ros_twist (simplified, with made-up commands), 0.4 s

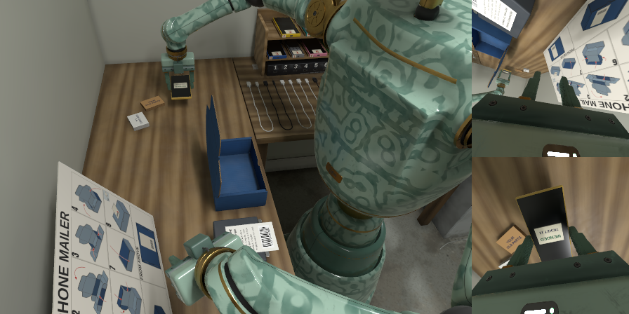R 346 -633 67, 0 -2 -100, -96 28 0, 72. L 565 107 234, 15 -69 -70, 98 22 0, 38. Base. Camera 623 392 766, -31 -62 -71, -91 42 3

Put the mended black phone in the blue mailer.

right_twist: {linear: {x: -0.060, y: 0.142, z: 0.046}, angular: {x: 0.00, y: 0.00, z: 0.00}}
right_gripper: {position: 0.066}
left_twist: {linear: {x: 0.000, y: 0.000, z: 0.000}, angular: {x: 0.00, y: 0.00, z: 0.00}}
left_gripper: {position: 0.038}
cmd_vel: {linear: {x: 0.000, y: 0.000}, angular: {z: 0.000}}
